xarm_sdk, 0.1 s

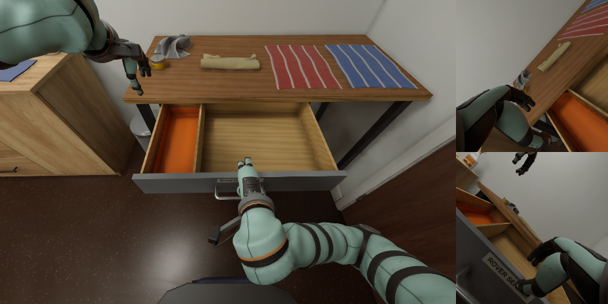R 422 -38 123, 49 0 -87, 87 0 49, 36, tips 13 15 104, 18 64 105, 3 64 105. L 598 202 281, 9 0 -100, -100 0 -9, 52, tips 13 -7 105, 18 -72 105, 3 -71 105. Base. Head 0 39. Camera 210 1 525, 59 0 -81, 0 -100 0
right.set_servo_cartesian([421.6, -38.3, 123.2, 150.9, 0.0, 90.3])
right.set_gripper_position(375)
right.move_thumb(12.7, 15.4, 104.1)
right.move_index(17.9, 63.5, 104.9)
right.move_middle(3.4, 63.7, 104.9)
left.set_servo_cartesian([598.1, 202.3, 281.4, -174.7, -0.2, -89.8])
left.set_gripper_position(552)
left.move_thumb(12.8, -6.6, 104.5)
left.move_index(17.8, -71.8, 105.3)
left.move_middle(2.9, -71.4, 105.2)
base.move(0.0, 0.0, 0.0)
head.move(-0.1, 39.0)

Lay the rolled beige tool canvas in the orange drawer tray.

right.set_servo_cartesian([445.5, -37.9, 142.5, 153.3, 0.0, 90.1])
right.set_gripper_position(436)
right.move_thumb(12.7, 11.9, 104.1)
right.move_index(17.9, 66.1, 104.9)
right.move_middle(3.4, 66.2, 104.9)
left.set_servo_cartesian([597.9, 202.2, 281.7, -174.7, -0.2, -89.8])
left.set_gripper_position(557)
left.move_thumb(13.1, -7.0, 104.5)
left.move_index(17.8, -71.6, 105.3)
left.move_middle(3.0, -71.0, 105.2)
base.move(-0.2, 0.0, 0.0)
